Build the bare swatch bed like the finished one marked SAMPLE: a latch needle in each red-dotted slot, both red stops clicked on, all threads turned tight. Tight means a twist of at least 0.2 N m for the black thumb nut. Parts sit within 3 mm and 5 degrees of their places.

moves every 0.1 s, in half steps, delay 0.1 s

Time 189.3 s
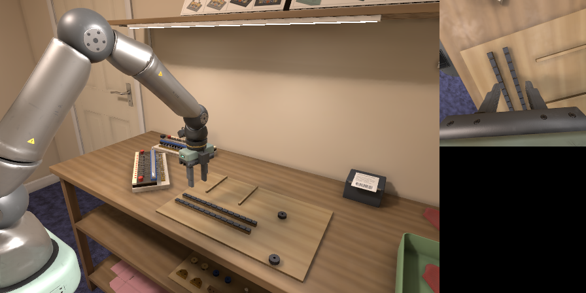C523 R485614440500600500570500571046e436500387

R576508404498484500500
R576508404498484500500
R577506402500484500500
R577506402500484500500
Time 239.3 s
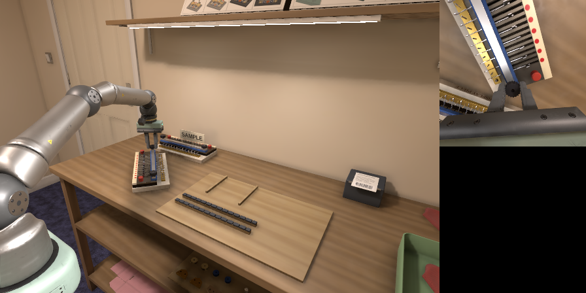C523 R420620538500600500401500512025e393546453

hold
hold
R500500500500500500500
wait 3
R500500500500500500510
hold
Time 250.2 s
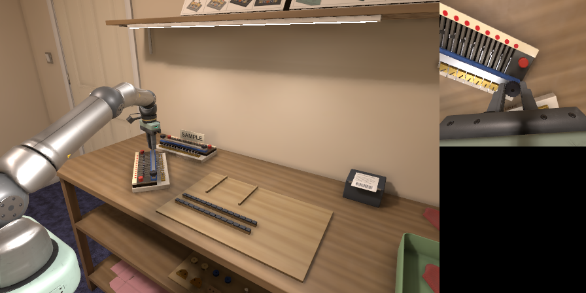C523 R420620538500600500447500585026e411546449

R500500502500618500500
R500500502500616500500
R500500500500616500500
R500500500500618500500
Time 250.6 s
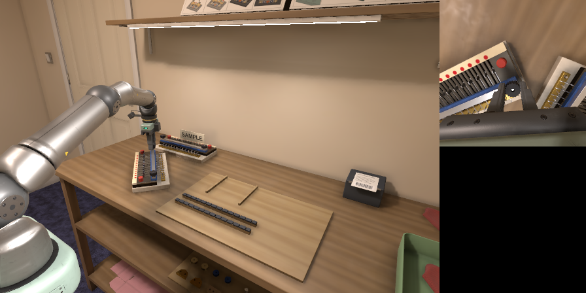C523 R420620538500600500532500595026e409545450

R500500500500616500500
R498500500500614500500
R498500500500616500500
R498500500498616500500
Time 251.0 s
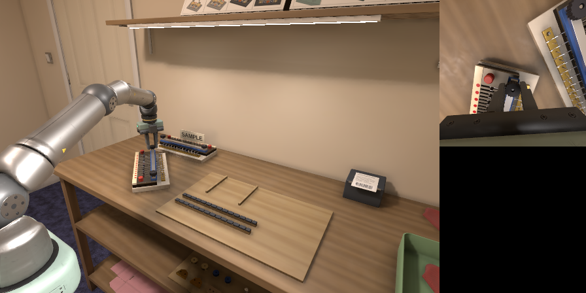C523 R420620538500600500594500535026e405544450

R498500500498616500500
R498500500500616500500
R498500500500616500500
R498500500500614500500
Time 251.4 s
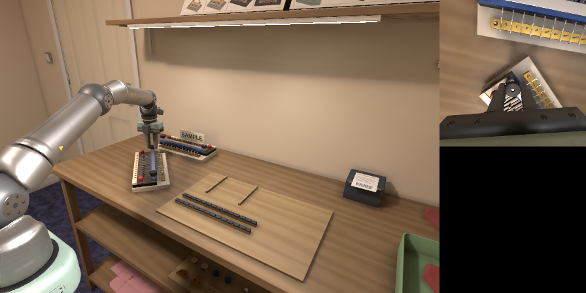C523 R420620538500600500587500450026e402544451

R498500500500614500500
R496500499500616500500
R496500499500616500500
R496500499500614500500
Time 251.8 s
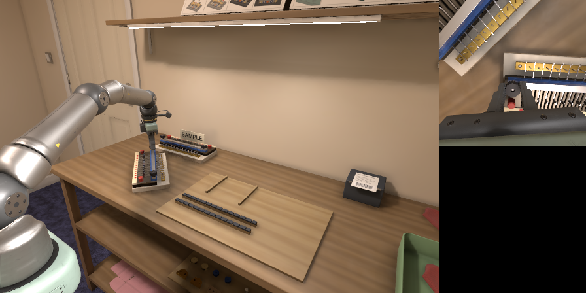C523 R420621538500600500517500401026e399544452

R496500501500614500500
R496500501500616500500
R498500502500616500500
R498500502500616500500
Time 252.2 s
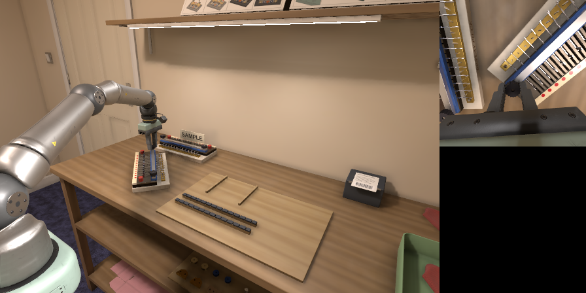C523 R420621538500600500435500424026e396545452

R498500502500616500500
R498500502500614500500
R498500502500596500500
R498500502502552500500
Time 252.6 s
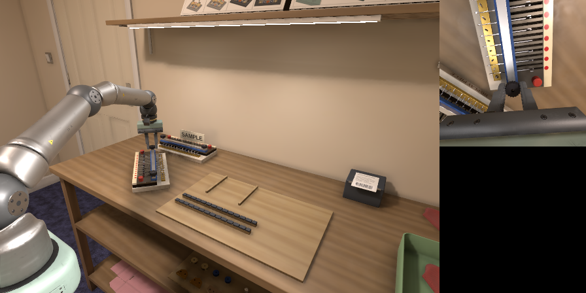C523 R420621538500600500400500499026e393546453

R498500502502516500500
R498500502500502500500
hold
hold
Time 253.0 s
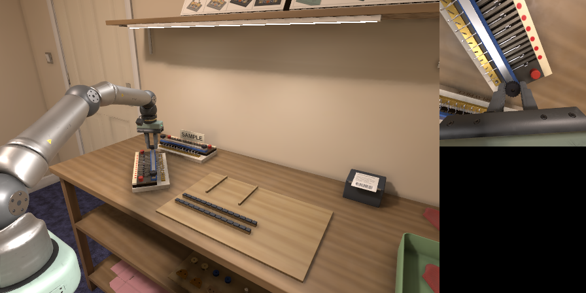C523 R420621538500600500401500514026e393546453

R500500500500500500500
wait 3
R500500500500500500510
R500500500500500500509
R500500500
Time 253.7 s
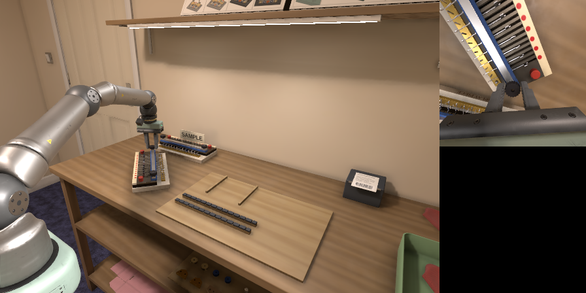C523 R420621538500600500401500514036e393546453

hold
R500500500500488500500
R500500502500444500500
R500500502500404500500
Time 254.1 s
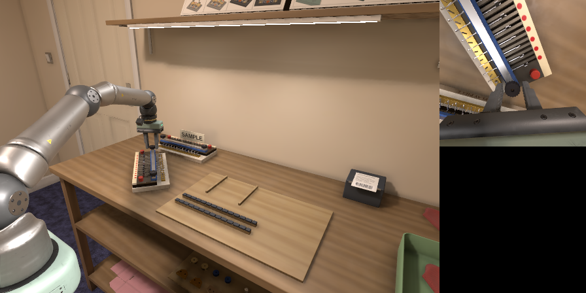C523 R420621538500600500400500505035e393546453

R500500500500388500500
R500500500500384500500
R500500500500384500500
R500500500500384500500
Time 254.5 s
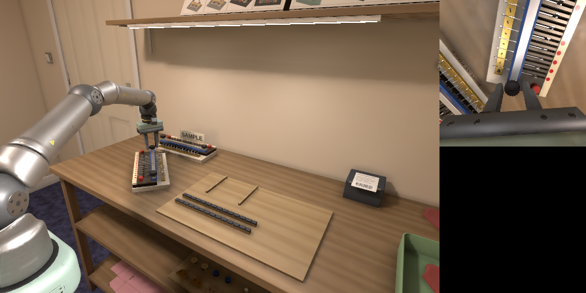C523 R419621538500600500430500428035e396545452

R500498500500384500500
R500498500500386500500
R500500500500386502500
R498500500500384502500
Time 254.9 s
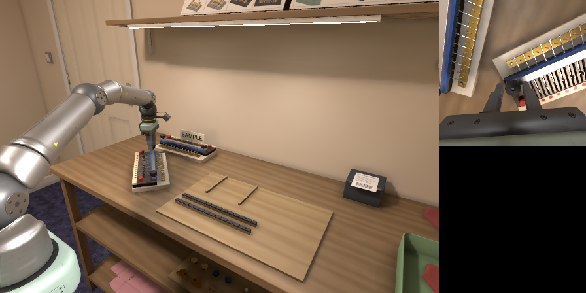C523 R419620538500600500510500401035e399544451

R502502500500384500500
R500500500500384500500
R500500500500386500500
R500500500500386500500
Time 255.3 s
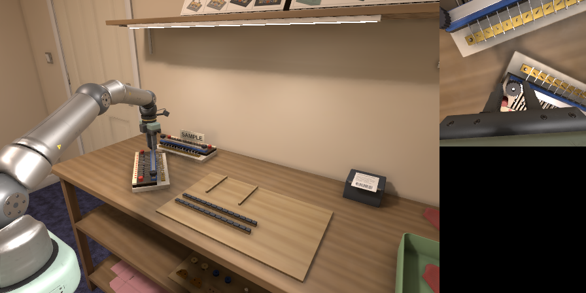C523 R420621538500600500583500445035e403544451

R500500500500384500500
R500500500500384500500
R500500500500384500500
R500500500500386500500
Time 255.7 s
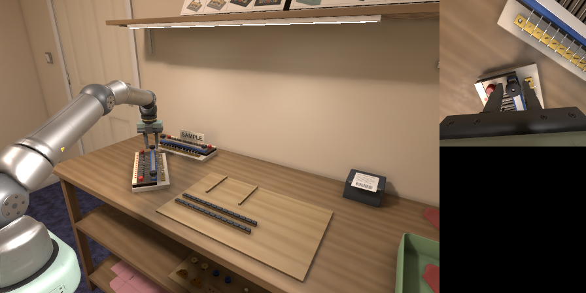C523 R419620538500600500596500529035e406544450

R500500500500386500500
R500500500500384500500
R500500500500384500500
R500500500500384500500
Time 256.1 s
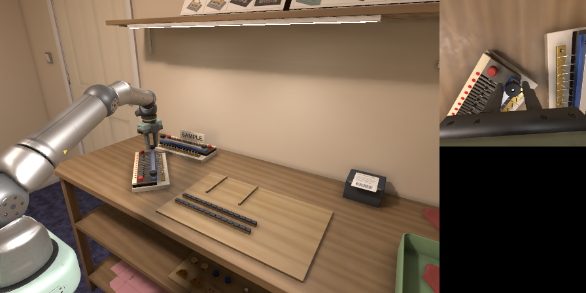C523 R419621538500600500539500592035e409545450

R500500498500386500500
R500500500500386500500
R500500500500384500500
R500500500500396500465
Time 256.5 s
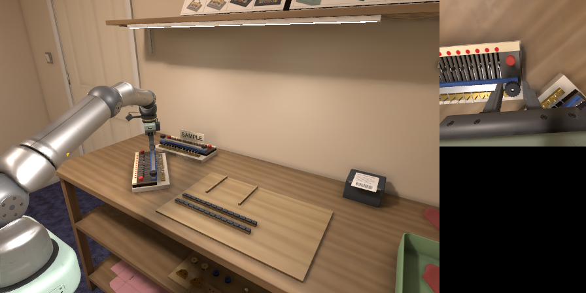C523 R419620538500600500454500589035e412546449

R500500500500438500500
hold
hold
R498500502500512500500
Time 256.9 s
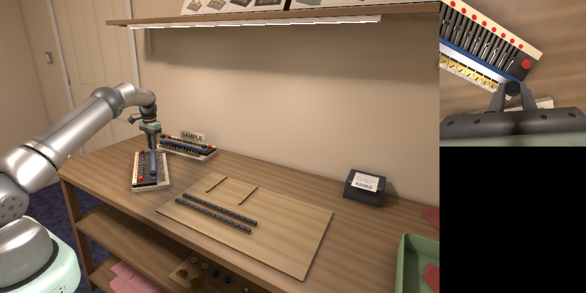C523 R420620538500600500424501565025e413546449

R498500502500554500500
R498500502502594500500
R498500502502612500500
R498500502500616500500
